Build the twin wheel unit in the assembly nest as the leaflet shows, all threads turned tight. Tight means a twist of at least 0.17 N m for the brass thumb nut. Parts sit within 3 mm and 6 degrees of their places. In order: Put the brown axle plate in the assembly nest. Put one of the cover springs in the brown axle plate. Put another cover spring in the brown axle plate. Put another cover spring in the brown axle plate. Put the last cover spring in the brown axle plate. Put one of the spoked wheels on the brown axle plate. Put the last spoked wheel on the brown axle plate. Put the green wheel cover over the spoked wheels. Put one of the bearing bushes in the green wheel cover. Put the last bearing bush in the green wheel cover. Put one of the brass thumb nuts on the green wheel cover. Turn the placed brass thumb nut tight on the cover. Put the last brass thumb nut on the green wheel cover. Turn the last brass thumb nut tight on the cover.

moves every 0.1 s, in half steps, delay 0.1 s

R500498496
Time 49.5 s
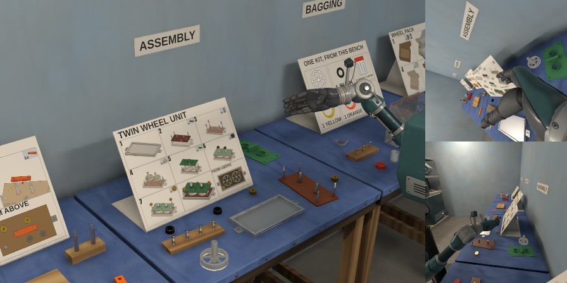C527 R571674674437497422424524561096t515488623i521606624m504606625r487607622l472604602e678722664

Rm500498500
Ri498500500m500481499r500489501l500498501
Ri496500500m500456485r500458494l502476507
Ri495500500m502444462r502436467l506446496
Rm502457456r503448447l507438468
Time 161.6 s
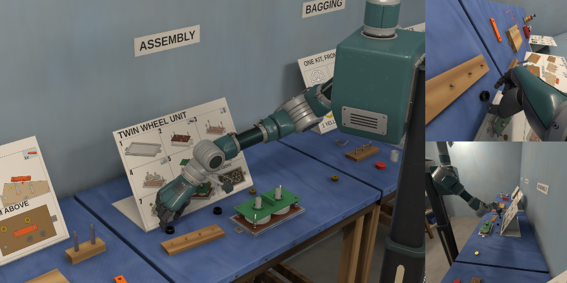C527 R469733594472593523435499424023t515520624i515574626m507543574r490540566l479539560e567671642

R502522498
R502516498
R502510498t500503500i500497500
Rt500505500i500494500
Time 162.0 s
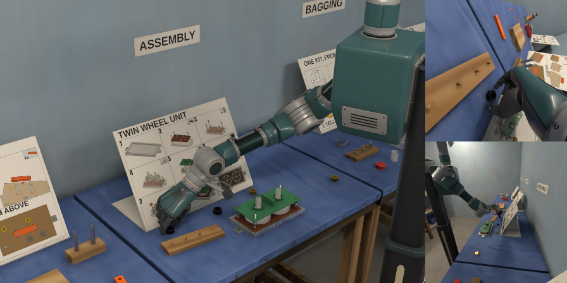C527 R469738594472593523435499424023t515520624i515574626m507543574r490540566l479539560e567672641

Rt500505500
R500500496t500505500i500494500
Rt500504500i500494500
Rt500504500i500494500
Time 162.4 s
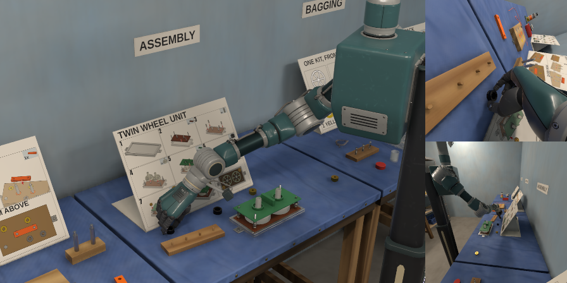C527 R469738594472593523435499424014t515526624i515567626m507543574r490540566l479539560e567672640

Rt500501500i500498500
Rt500505498i500495498m499500499r500500499l500501499
Rt500508498i501493498m500500497r500500497l501500497
Ri501493498
Rt500509498i501492498m500500497r500500497l501500497
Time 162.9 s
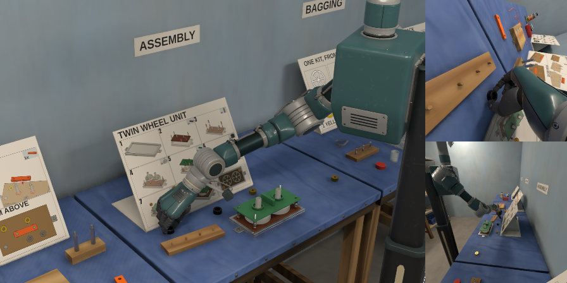C527 R469738594472593523435499424012t515527624i515565625m506544572r490540564l479539558e567672640

Rm500500497r500500497l501500497
Rm500500497
Rt501508499m500500497r500500497l500501498
R502496498
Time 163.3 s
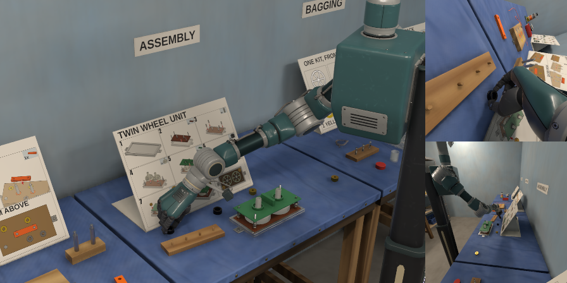C527 R469738594472593523435499424012t515528624i515565625m507544569r490540561l480539555e567672640

R502490498m500500497r500501498l500501499
R500482498
R502474500m500501498l500501499e495488516
R510460501500498500500t501508498r499501499
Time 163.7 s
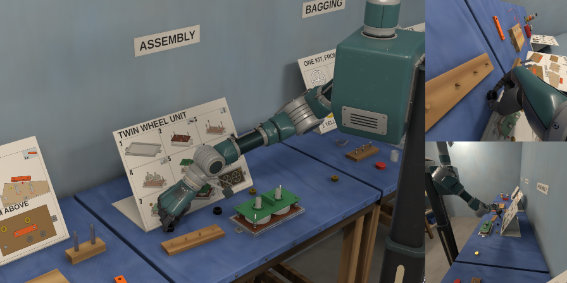C527 R469736594472593523435499424012t515528625i515565625m507544565r491541559l479540553e567672641

R524446504500494500500
R555440511500482500500
R587442517500468500500
R609450523500458498500
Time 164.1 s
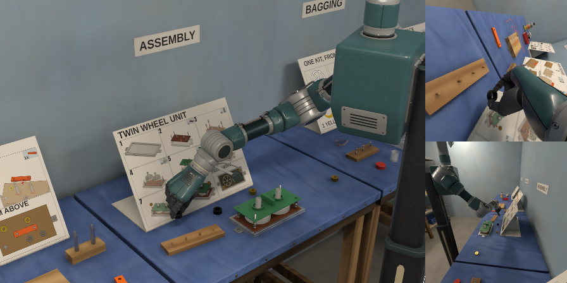C527 R477724596469593520443499418012t515528625i515565625m507545565r490541558l478541553e571669650

R618460526500454498500
R622468526500454498500
R622472524500454498500
R622478524500452498500
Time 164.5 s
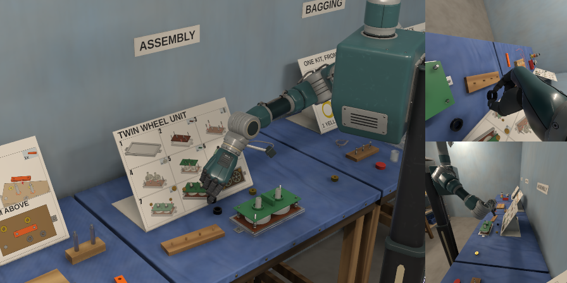C527 R502716602464593510473500404012t515528625i515565625m507545565r490542558l478541553e585660670

R620484524500452498500
R609496523500454498500
R591508517498458498500
R559520511498472498500
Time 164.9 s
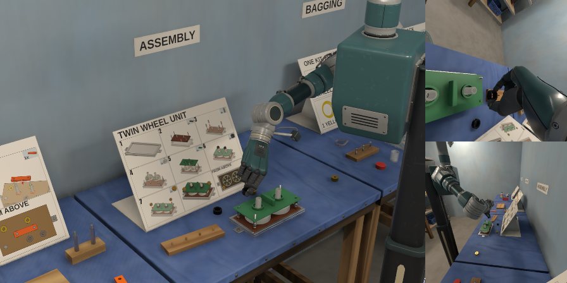C527 R527713607462593498507501400012t515528625i515565625m507545565r490542558l478541553e600649681

R530526504500486498500
R510520499500494498500
hold
hold
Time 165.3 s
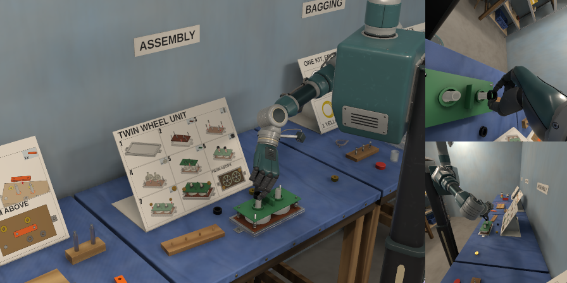C527 R533717608463593494517500401012t515528625i515565625m507545565r490542558l478541553e604648682

hold
R500500500502500498500
R500502500
R500508498
R500510498
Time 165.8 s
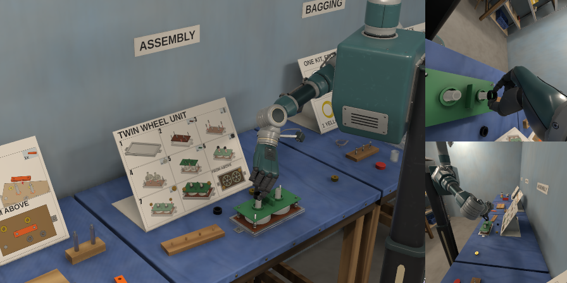C527 R533718608464593494517500401012t515528625i515565625m507545565r490542558l478541553e603648682

R500510498
R502512496
R502514496
R500516498
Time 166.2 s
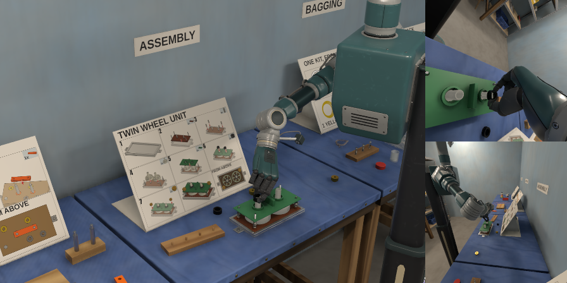C527 R533720608464593494517500401012t515528625i515565625m507545565r490542558l478541553e603649682

R500516498
R502514498
R502512498
R502508498
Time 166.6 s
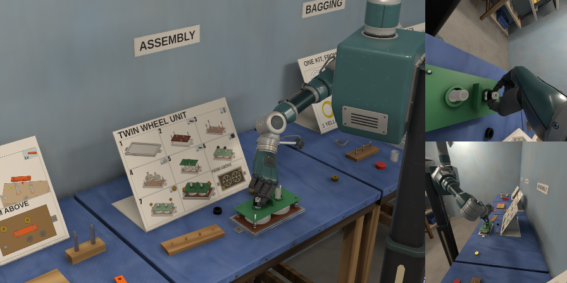C527 R533724608464593494517500401012t515528625i515565625m507545565r490542558l478541553e603651681

R500504498
R498502498
R498502496
Rt499508498r500501499
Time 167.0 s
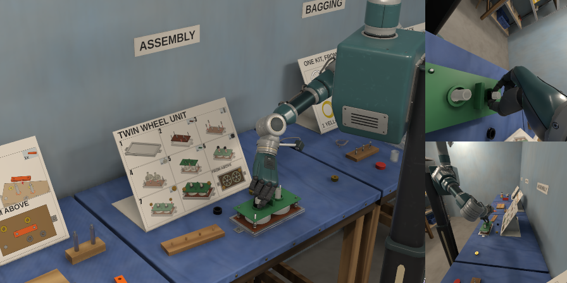C527 R532725609464593494517500401012t515528625i515565625m507545565r490542558l478541553e603651681

R500502496
hold
R500502496
R500504498
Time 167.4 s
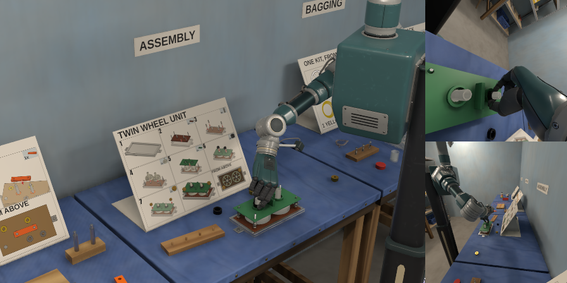C527 R532725608464593494517500401012t515528625i515565625m507545565r490542557l478541553e603651680

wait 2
Rt500506499i501494499
Rt500502500i500498500
R500500498t500499500i500501500
Rt500499500i500501500
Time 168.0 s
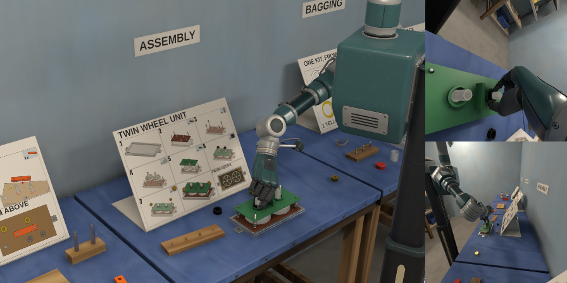C527 R533726608464593494517500401013t514527625i515565626m507545565r490542557l478541553e603652680

Rt500498500i500502500
Rt500498500i500503500
Rt500495500i500506500m500500501r500499501l500500501
Rt500496500i500506500m500500502r500500502l500500503
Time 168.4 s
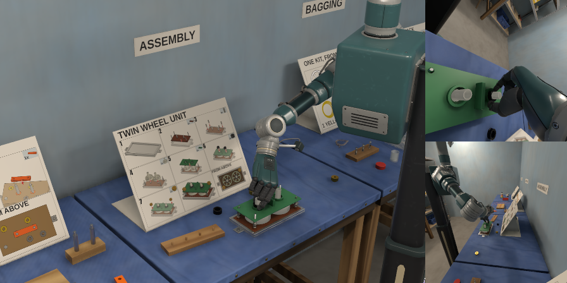C527 R532726608464593494517500401016t514525625i515567626m507545565r490542557l478541553e603651680

Ri500503500m500499507r500498506l500499503
Rt501500500m500499507l500500503
R502498496i500499500r500500504l500500502
R500490496r500500502l500500502
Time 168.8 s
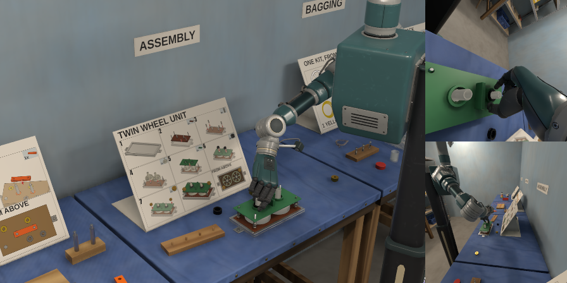C527 R532726608464593494517500401021t515522625i515572626m507544572r490540563l478540556e603651680

R500480498m499500502r500500502
R500480498
R500486498r500500502l501500501
R500492498m500500501
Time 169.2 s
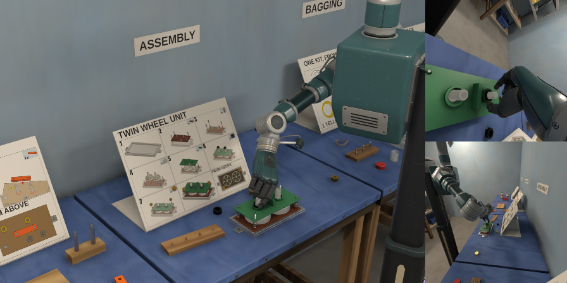C527 R533723608464593494517500401020t515522625i515572626m506543573r490540565l478540558e603650681

hold
Rl500499501
Rt500504500i500496500
Rt500506500i500494500l500499501
Ri500494500
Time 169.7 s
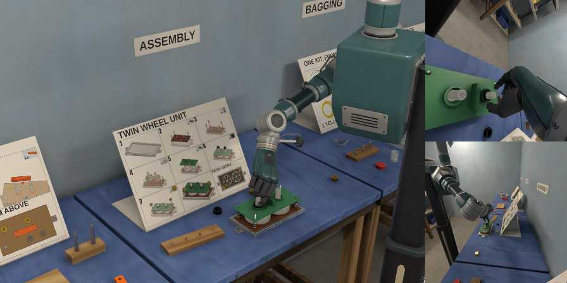C527 R532722608464593494517500401019t515523625i515571626m506543574r490540566l478540559e603650681

Rt500505499i500495499m500500499r500500499
Rt500501500i500498500m500501500r500499500
Rr500499500
Rm500500501r500500501
Rr500501500
hold
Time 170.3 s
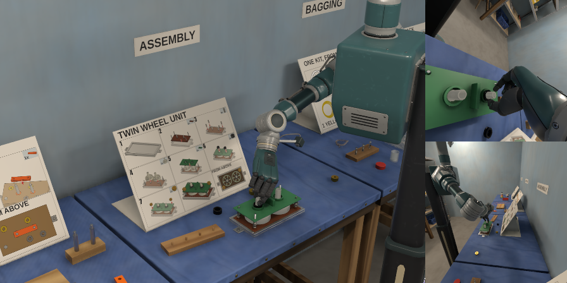C527 R532722608464593494517500401011t515528625i515565626m506543575r490540566l478539559e603650681

hold
R502504498
R502506498
R502506498
R500502498
R498502498
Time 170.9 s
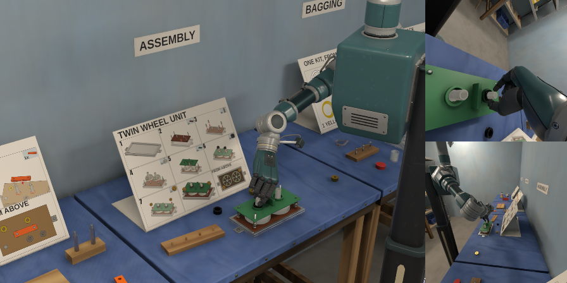C527 R533723609464593494517500401011t515528625i515565626m506543575r490541566l478539559e604650681

R496502496
R500502494
hold
R504500496
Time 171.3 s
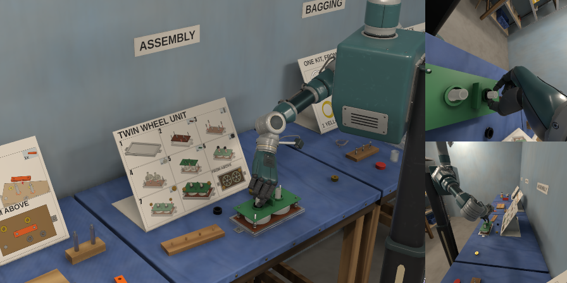C527 R532723608464593494517500401011t515528625i515565626m506543575r490541566l478539559e603651681

R504502498
R502502500
R498504498
R498502498
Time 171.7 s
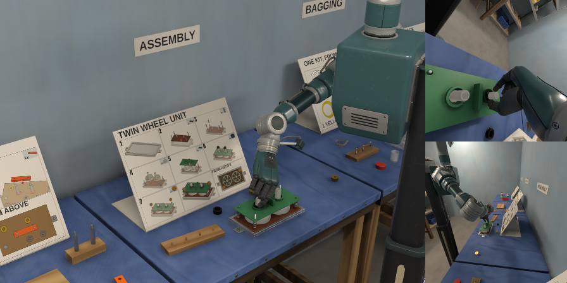C527 R533724608464593494517500401011t515528625i515565626m506543575r490541566l478539559e604651681

hold
hold
Rt500496500i500504500
Rt500493500i500507500
hold
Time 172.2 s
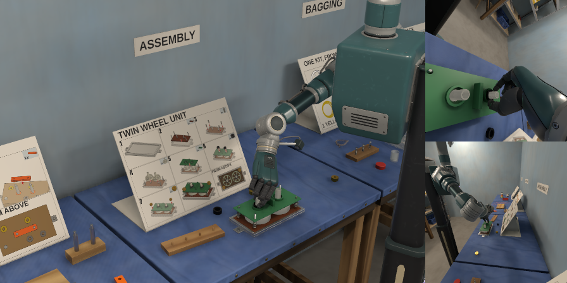C527 R532724609464593494517500401014t515526625i515567626m506543575r490541566l478539559e603651681

hold
hold
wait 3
R500496496
R500490496
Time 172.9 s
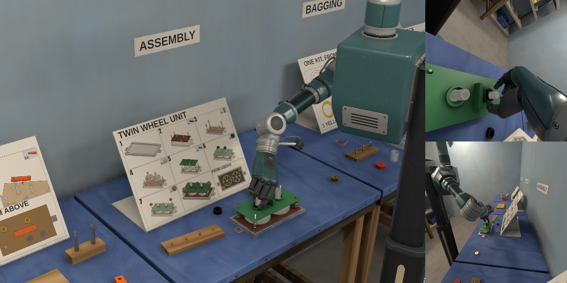C527 R532724609464593494517500401021t515521625i515572626m506543575r490541566l478539559e603651681

R500478498
R500468498
R492460501500502500500t500499500i500501500
R479456506500506500500
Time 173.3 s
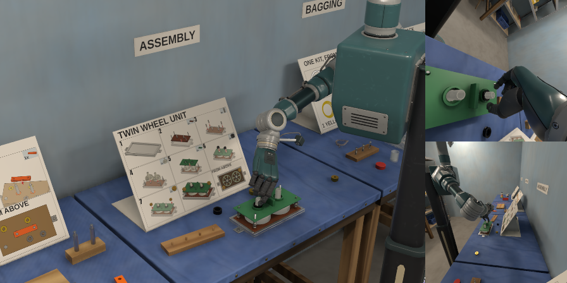C527 R532720608464593494517500401021t515521625i515572626m506543575r490541566l478539559e604649682

R455470514500514498500
R424496526500526498500e464500495
R407522531500532498500e455510486
R405540532500532498500
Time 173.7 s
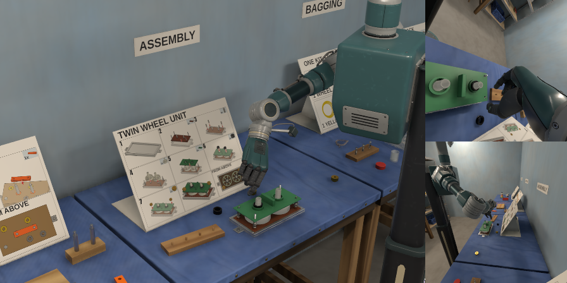C527 R523714612465594498506500400023t515520625i515573626m506543575r490541566l478539559e599648682

R420550528500528498500
R444556520500522500500
R469554512500516502500
R488544503
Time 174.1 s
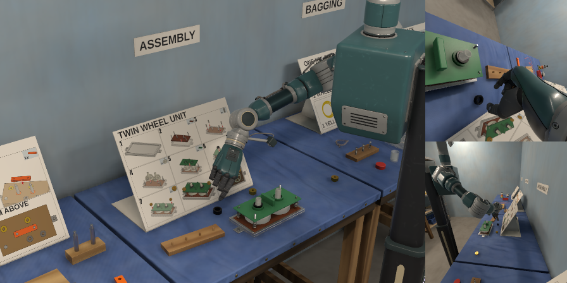C527 R505724619467594504485499401023t515520625i515573626m506543575r490541566l478539559e591653677

R496528498
R500512498
hold
hold
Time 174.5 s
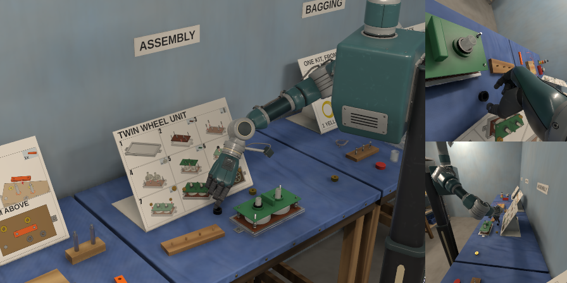C527 R503731620467594505482499402023t515520625i515573626m506543575r490541566l478539559e590656674

hold
R500516498
R500530498
R502530498
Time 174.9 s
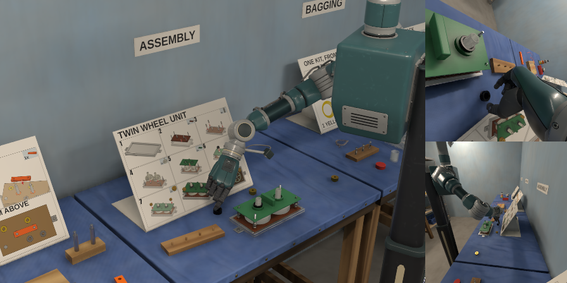C527 R503733620467594505482499402023t515520625i515573626m506543575r490541566l478539559e590657674

R502522498
R502516498
R500510498t500504500i499496500
Rt500506500i499494500
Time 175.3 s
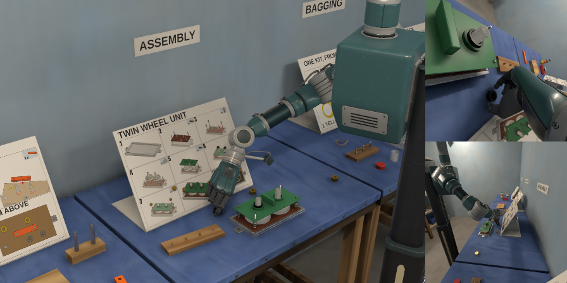C527 R503738620467594505482499402023t515520625i515573626m506543575r490541566l478539559e590659671

R500500496t500506500i500493500
Rt500506500i500493500
Rt500505500i501493500
Rt500501499i500497499
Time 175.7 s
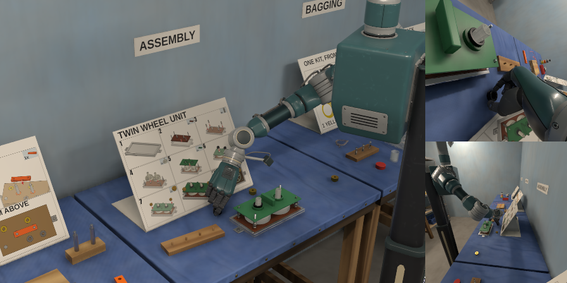C527 R503738620467594505482499402013t515527625i515566626m506543574r490541566l478539559e589660671

Rt501505498i501493498m500500499r500500499
Rt501508497i501491497m500500497r500500497l501500497
Rt501509498i501492498
Rm500500497r500500497
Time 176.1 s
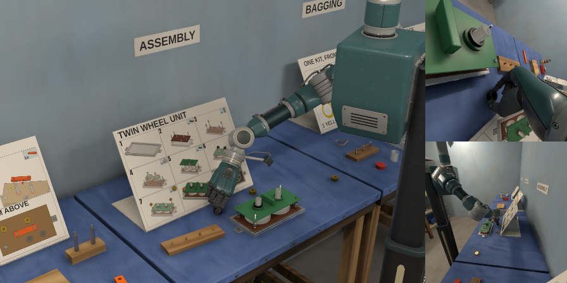C527 R503738620467594505482499402012t515527624i515564626m506543573r490541564l479539558e589660671

Rt500507499m500500497r500500497l501500498
Rm500500497l500500498
Rm500500497r500500497l500500498
Rt501508498m500500497r500500497l500500498
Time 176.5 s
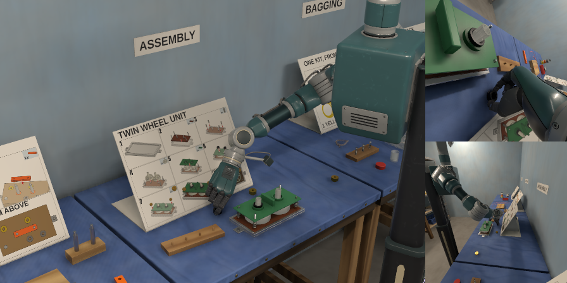C527 R503738620467594505482499402012t515527624i515564626m506544569r490540561l479539555e589660671

R500496498
R500490498m500500497r500501498l500501498
R500482498
R502474498e499482514
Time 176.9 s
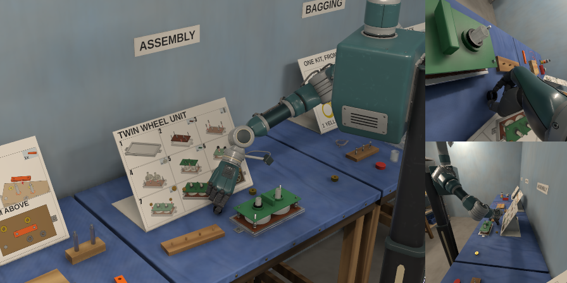C527 R503737620466594505482499402012t515527624i515564626m506544566r490541558l479540553e589659671

R508460499t500507499m500501499r499501499l500501499
R516448497
R542438497
R572434498500500498500
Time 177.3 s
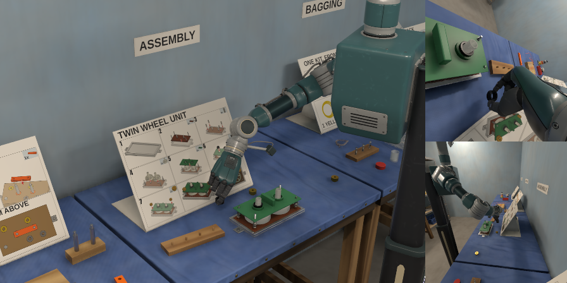C527 R506728620466594505482499402013t515527624i515564626m507545565r490542557l478541552e591655675

R596440500
R608452499
R610464499
R607472497
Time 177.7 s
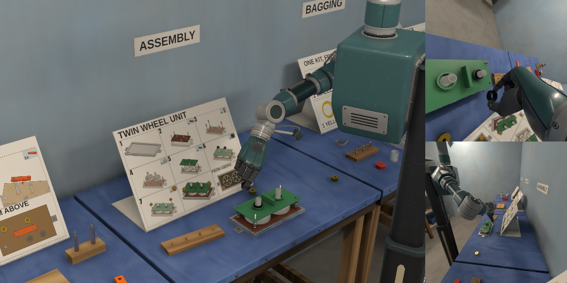C527 R527716621467594506482500402013t515527625i515564626m507545564r490542557l478541552e607646683

R596488498
R580504499
R550518498
R522524496
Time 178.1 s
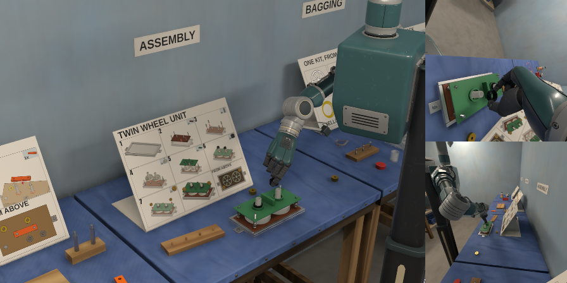C527 R546714621467594506482500402013t515527625i515564626m507545564r490542557l478541552e624639686

R506520496
hold
hold
hold
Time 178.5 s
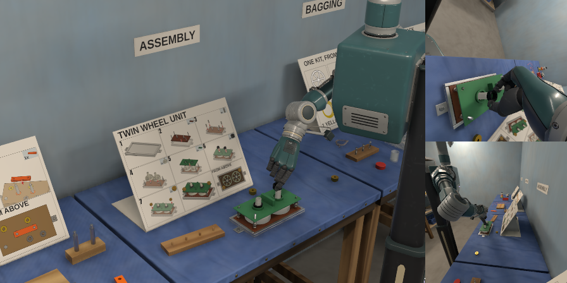C527 R548718621467594505482500402013t515527625i515564626m507545564r490542557l478541552e626639686

R504500498t501508498i501493498r500501500
R504502496502500498500
R502506496
R500510496
R500512498
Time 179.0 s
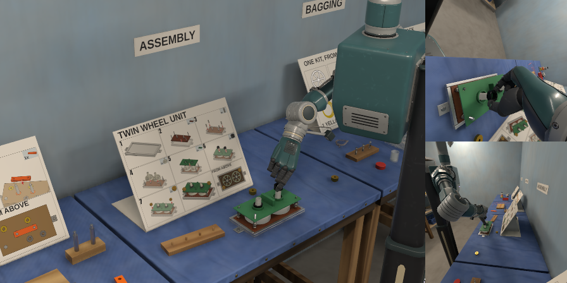C527 R548718621468594506482500402012t515527624i515565626m507545564r490542557l478541552e626640685

R500512498
R500512496
R500514496
R500516498
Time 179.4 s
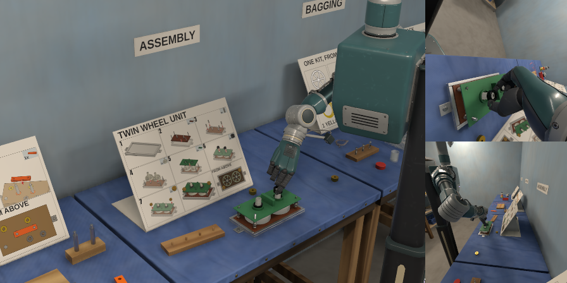C527 R548721621468594506482500402012t515527624i515565625m507545564r490543557l478541552e625641685

R500516498
R502512498
R502508498
R502504498
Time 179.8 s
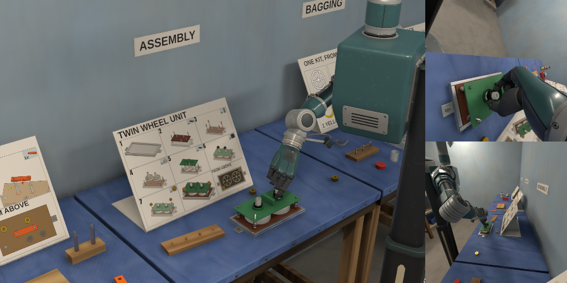C527 R548724621468594506482500402012t515527624i515565625m507545564r490543557l478541552e625642684

R500502498
R498502498
R498502496
hold
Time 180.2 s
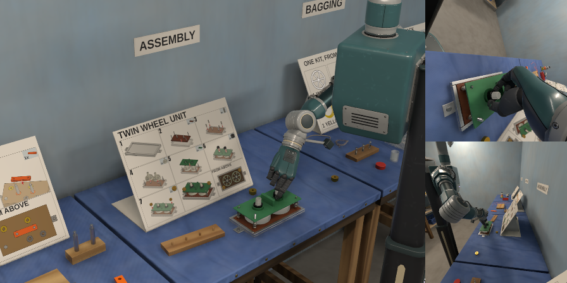C527 R548725622468594506482500402012t515527624i515565625m507545564r490543557l478541552e625643684

R502500494
R502502496
R500504498
hold
